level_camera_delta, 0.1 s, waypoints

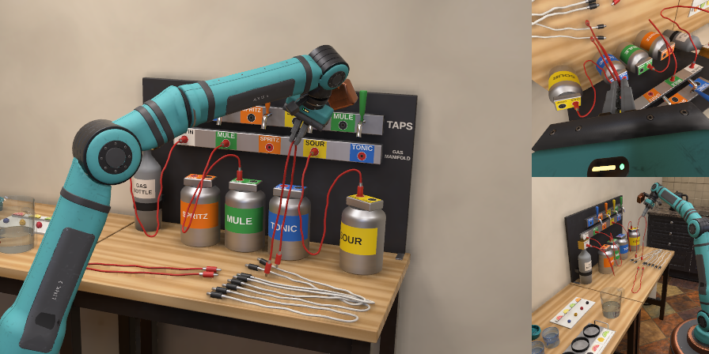R 84 335 1753, -28 85 46, -85 -43 29, 4. Camera 1493, 1 24 97, 100 -3 0

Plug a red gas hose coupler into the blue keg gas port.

R478532506505506499496
